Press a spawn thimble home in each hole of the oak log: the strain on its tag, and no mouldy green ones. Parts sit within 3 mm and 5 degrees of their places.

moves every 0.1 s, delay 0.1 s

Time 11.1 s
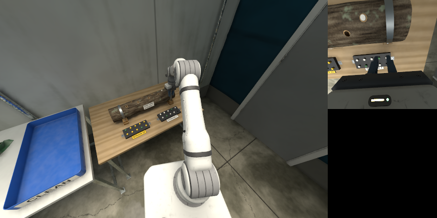C548 R516663435500600500586500551023e524558355

R520537482
R514536488
R508532493
R504524496
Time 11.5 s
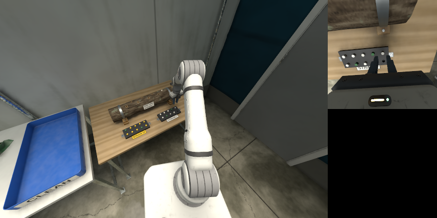C548 R525678427500600500586500551023e528560356

R501516498
R500509499
R500504500
R500502500
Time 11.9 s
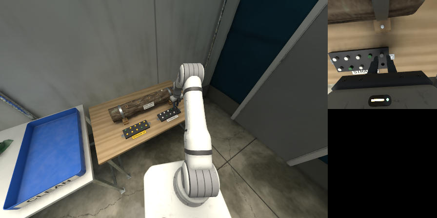C548 R526686426500600500586500551023e529564358

hold
hold
hold
R499507500
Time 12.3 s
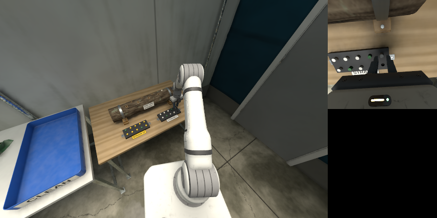C548 R526687426500600500586500551023e529564359

R498515500
R499513500500499500500
R500506500500499500486
hold
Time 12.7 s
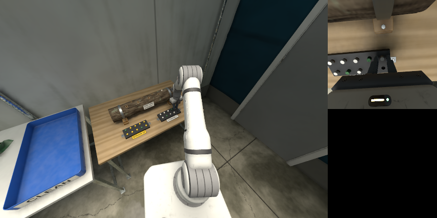C548 R526691426500600500585500552023e529567360

hold
R500500500500501500500
hold
hold
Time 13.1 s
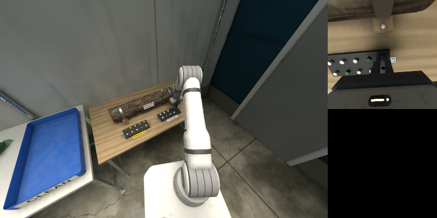C548 R526691426500600500586500551011e529567360

R500499500500500500497
R500495500
R500489500
R499479500
R497468501
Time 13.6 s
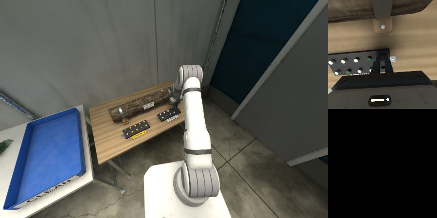C548 R526689426500600500586500551011e529566360

R493457503
R487451505
R480452508
R473456510
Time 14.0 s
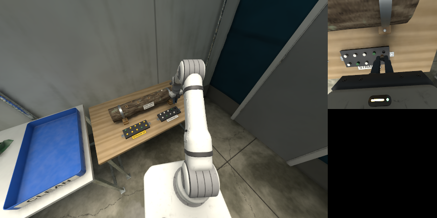C548 R522670428500600500586500551011e526555353

R466462513
R461467516
R457474518
R455481519
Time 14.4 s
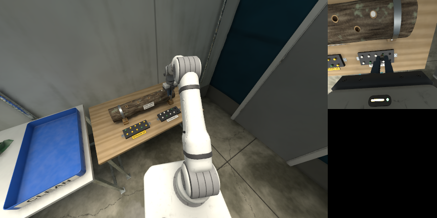C548 R509655433500600500586500551011e520554351

R459490517
R466498514
R476504510
R485507507
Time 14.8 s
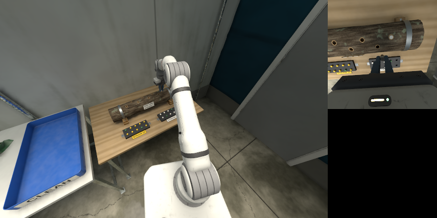C548 R492650440500600499586500551011e512562355

R493506504
R498504502
R500502501
R500501500
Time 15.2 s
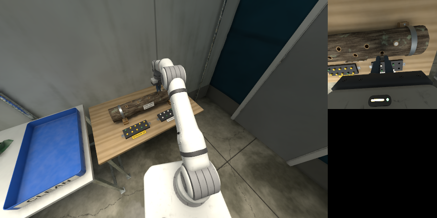C548 R487653442500600500586500551011e510566357

hold
hold
hold
R500506500
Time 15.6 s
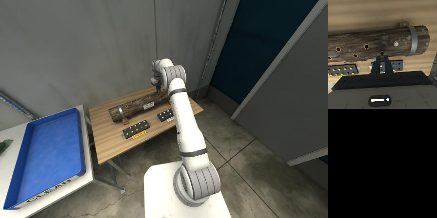C548 R487653442500600500586500551011e510566357

R500512500
R500515500
R500513499
R500511499
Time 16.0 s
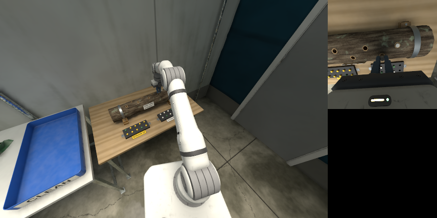C548 R487659442500600500586500551011e509568358

R500509500
R500507500
R500504500500500500509
hold
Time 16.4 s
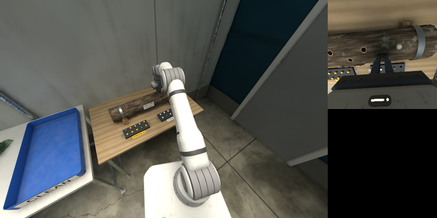C548 R487662442500600500586500551011e509569358

hold
hold
R500499500
R500494500
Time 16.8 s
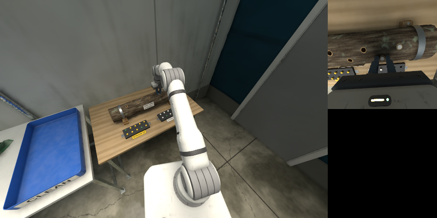C548 R487662442500600500586500551020e509570359

R500489500
R500490499
hold
hold
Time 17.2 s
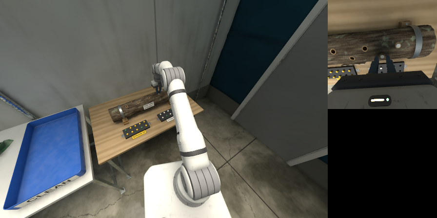C548 R487659442500600500586500551020e509568358

R500500500500500500480
hold
hold
hold
hold
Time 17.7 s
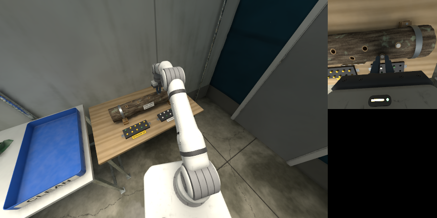C548 R487659442500600500586500551004e509568358

hold
R500500500
R500504500
R500509500
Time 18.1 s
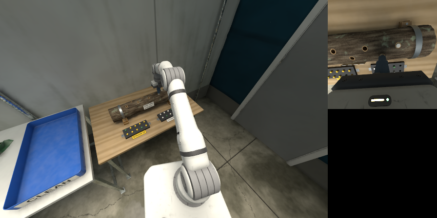C548 R487659442500600500586500551000e509568358

R500513500
R500513500
R500515500
R500519500
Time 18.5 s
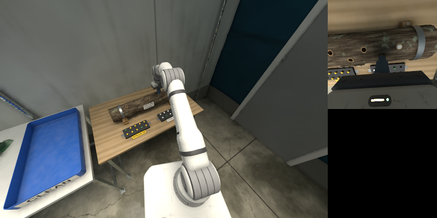C548 R487661443500600500586500551000e509570359

hold
hold
R500508500
R502497498499500500523
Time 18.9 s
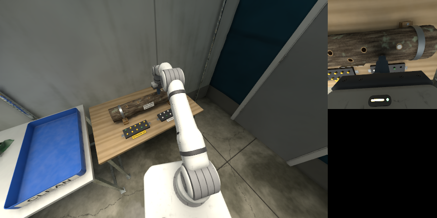C548 R487661443500600501586500551000e509570360

R511488491
R522482481
R532487473
R537499469
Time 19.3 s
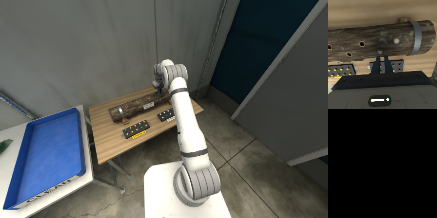C548 R492657438500600500586500551015e512562355

R538509468
R537514469
R535520470
R533526472
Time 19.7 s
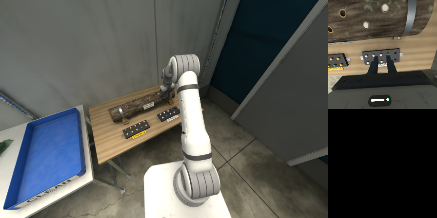C548 R508660425500600500586500551023e520550348

R529533476
R524538480
R516537486
R510532492
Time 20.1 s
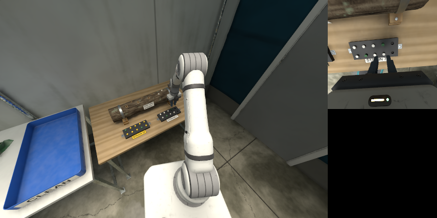C548 R521676414500600500586500551023e526551350

R505524495
R502517498
R501510499
R500505500
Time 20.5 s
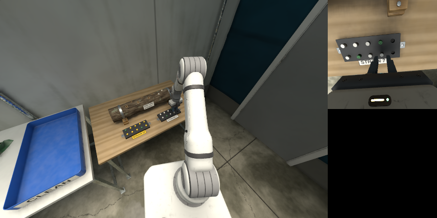C548 R523685412500600500586500551023e527555353

R500502500
hold
hold
hold
R499508500
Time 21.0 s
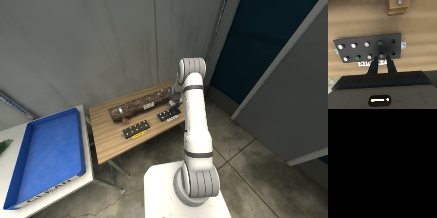C548 R523686412500600500586500551023e527556353

R498516499
R498514499500499500500
R499506500500499500486
hold
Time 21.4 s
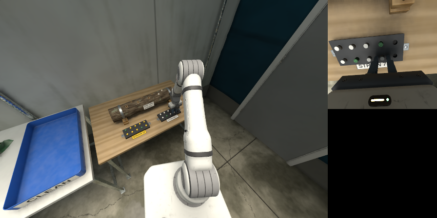C548 R523691412500600500586500552023e527559355

hold
R500500500500501500500
hold
hold
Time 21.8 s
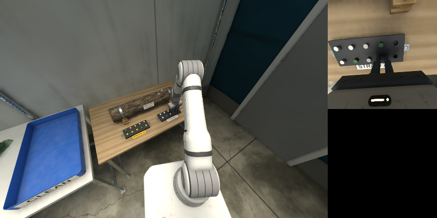C548 R523692412500600500586500551011e526559356

R500499500500500500497
R500495500
R500489500
R499478500
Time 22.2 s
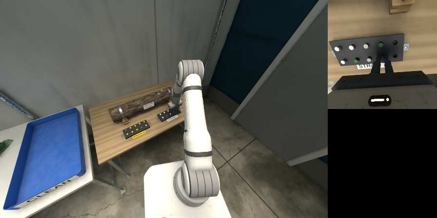C548 R523690412500600500586500551011e526559355

R497467501
R491457505
R484453509
R475454515
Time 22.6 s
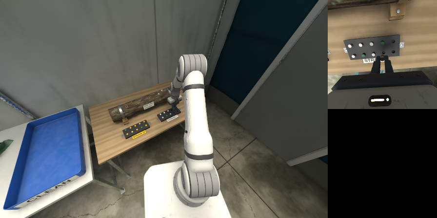C548 R520675413500600500586500551011e526551350

R469459518
R464465522
R461470524
R458476526
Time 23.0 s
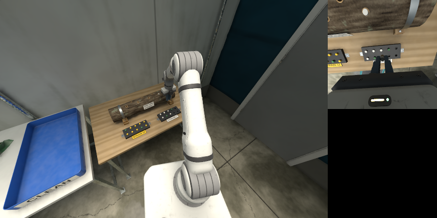C548 R506658422500600500586500551011e520547346

R456481527
R454487527
R454491527
R460496524
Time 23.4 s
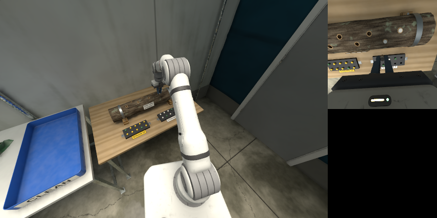C548 R484650435500600499586500551011e508558352

R467501520
R477504515
R485507510
R493506505
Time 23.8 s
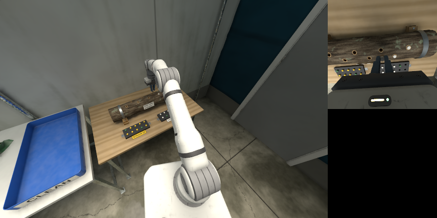C548 R474651441500600499586500551011e503568356

R498505502
hold
hold
hold
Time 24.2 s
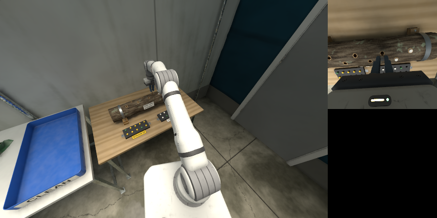C548 R473653442500600500586500551011e502571357

R500500500
hold
R500503500
R499509501
R499514501
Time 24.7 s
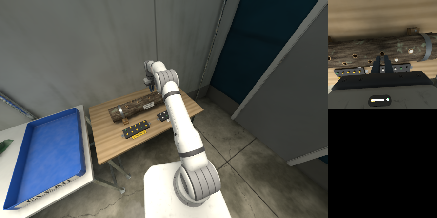C548 R473655442500600500586500551011e502572358

R500515500
R500512499
R500510500
R500508500
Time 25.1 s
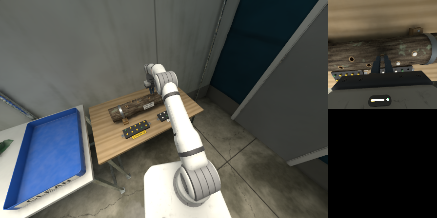C548 R472660442500600500586500551011e502574359

R500505500
R500502500500500500509
hold
hold
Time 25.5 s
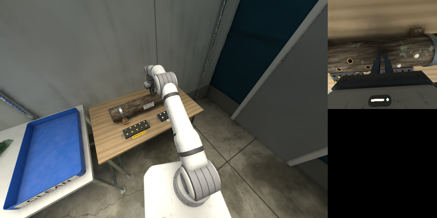C548 R472662442500600500586500551019e502575359

hold
R500496499
R500491499
R500489500501500500480
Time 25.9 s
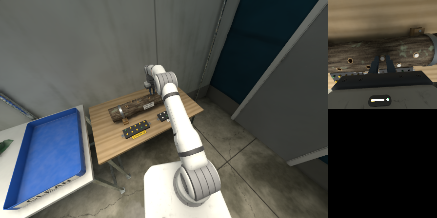C548 R472661442500600500586500551020e502575359

hold
R500498500500500500500
hold
hold
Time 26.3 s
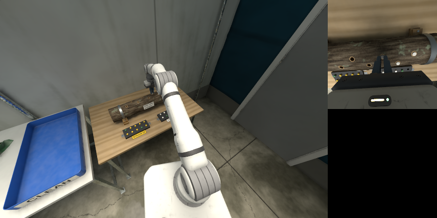C548 R472659442500600500586500551003e502573358

hold
R500502500
R500507500
R501511500
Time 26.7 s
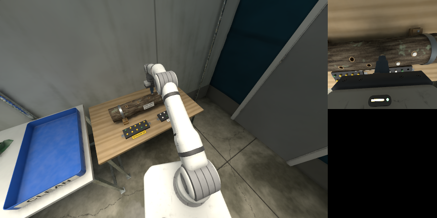C548 R472659442500600500586500551000e502574358

R501513500
R500514499
R500518499
R500520500
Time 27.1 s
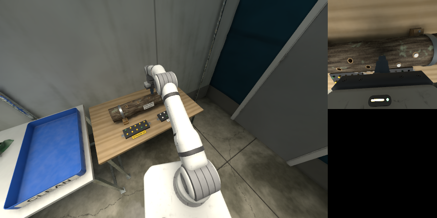C548 R472662443500600501586500551000e501575360

hold
hold
R501507500
R503496498499500499523
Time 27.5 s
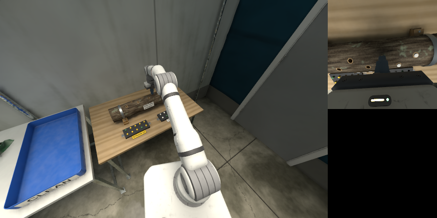C548 R472661443500600501586500551000e501575360

R514487488
R526482477500500500500
R536488469
R540500466
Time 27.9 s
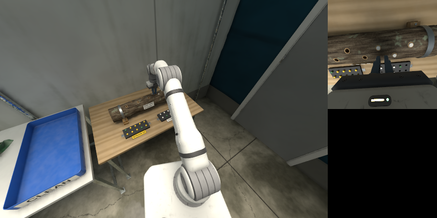C548 R480656436500600500586500551015e505565355

R542508465
R542512464
R540519466
R538525468
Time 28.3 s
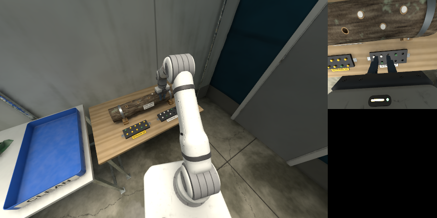C548 R500662419500600500586500551023e516548346

R534532471
R529537474
R521538482
R513534489
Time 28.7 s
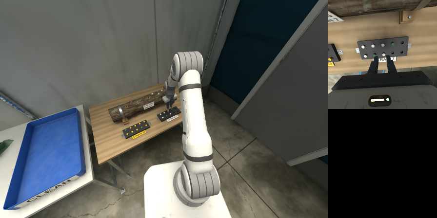C548 R512675409500600500586500551023e520548346

R507526494
R503518497
R501511499
R500506500
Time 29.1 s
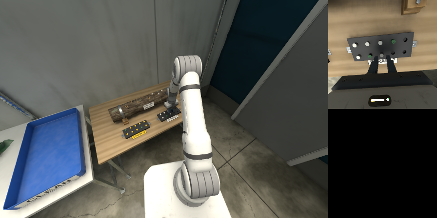C548 R515685407500600500586500551023e522553350

hold
hold
hold
R499508500
R498516499
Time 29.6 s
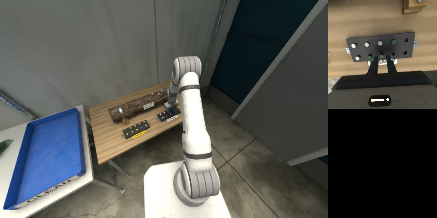C548 R515686407500600500586500551023e522554351

R498514499500499500500
R500506500500499500486
R500502500
R500501500500501500500
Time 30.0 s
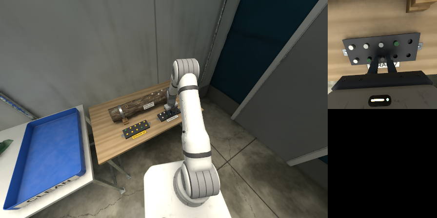C548 R514691407500600500585500552022e521557354

hold
hold
hold
R500499500500500500497
R500495500
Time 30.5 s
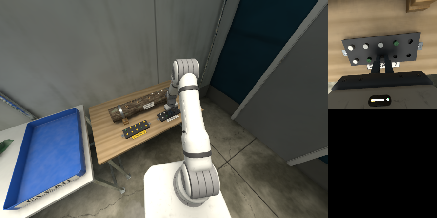C548 R514692407500600500586500551011e521557354

R500489500
R499479500
R498469500
R492459503
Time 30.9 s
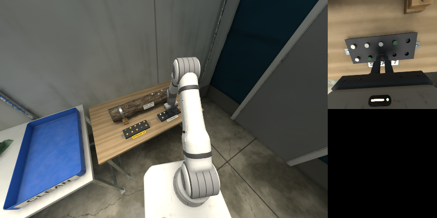C548 R514687407500600500586500551011e521554351

R486454506
R478455510
R472459513
R466464515
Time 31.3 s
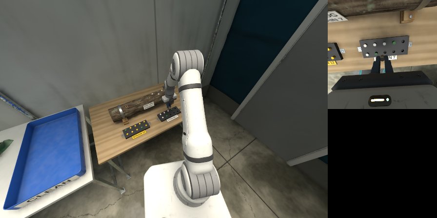C548 R508668410500600500586500551011e519545344

R462469518
R459475519
R456480520
R454485521
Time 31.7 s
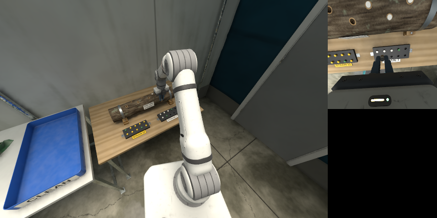C548 R492655417501600500586500551011e512545342

R455490521
R460495519
R467500516
R477505511
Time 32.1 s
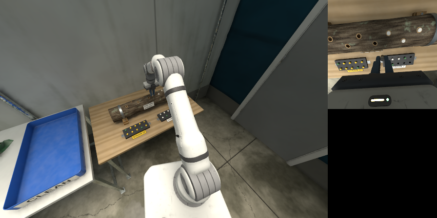C548 R473650425501600499586500551011e503554346

R486507507
R493506504
R497504502
R500502501
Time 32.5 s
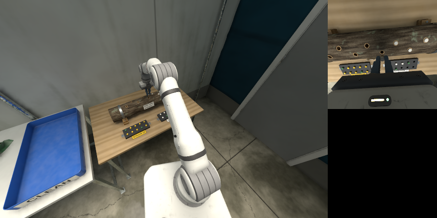C548 R466652429501600500586500551011e499560349

hold
hold
R500500500
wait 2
R500506499
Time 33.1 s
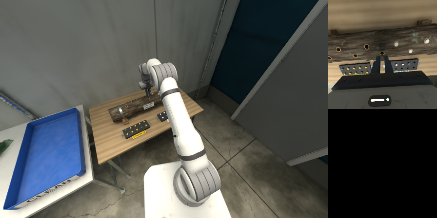C548 R466653429500600500586500551011e499560350

R500512499
R500515499
R500514500
R500512500
